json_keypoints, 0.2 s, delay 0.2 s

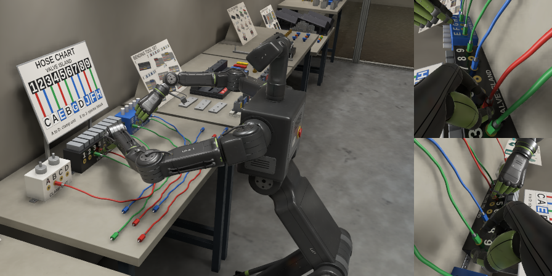R 631 -175 951, 51 0 -86, 0 100 0, 13, tips 15 27 124, 15 67 125, 7 43 74, -10 41 66, -21 39 59. L 685 43 902, 69 -1 -73, -3 100 -5, 1, tips 16 -35 124, 16 -57 126, 7 -45 62, -10 -43 56, -22 -42 51. Base. Camera -300 1544 1804, 31 -85 -43, -93 -36 5
{"right": {"points": [570.5, -175.4, 1054.7, 631.4, -192.1, 951.3, 631.4, -158.8, 951.3], "thumb": [15.2, 26.7, 124.3], "index": [15.5, 66.9, 125.3], "middle": [6.5, 43.2, 74.1], "ring": [-9.9, 40.6, 65.8], "little": [-21.3, 38.9, 59.3]}, "left": {"points": [602.4, 45.0, 989.1, 684.4, 54.0, 901.2, 685.0, 32.6, 902.2], "thumb": [16.3, -34.9, 124.3], "index": [15.8, -57.4, 125.7], "middle": [6.7, -45.3, 62.4], "ring": [-10.0, -43.3, 55.8], "little": [-21.9, -41.9, 50.5]}, "base": [0.0, 0.0, 0.000]}

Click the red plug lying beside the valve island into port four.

{"right": {"points": [572.0, -175.2, 1053.9, 632.9, -192.0, 950.5, 632.8, -158.7, 950.4], "thumb": [15.4, 27.5, 124.3], "index": [15.4, 67.1, 125.3], "ring": [-10.0, 40.2, 65.1], "little": [-20.7, 39.0, 58.6]}, "left": {"points": [600.0, 47.8, 990.7, 680.2, 55.3, 901.2, 680.6, 35.4, 902.1], "thumb": [18.2, -59.9, 114.3], "index": [20.9, -32.8, 114.9], "middle": [6.7, -44.6, 63.1], "ring": [-10.4, -42.8, 55.8], "little": [-21.5, -41.9, 50.5]}}
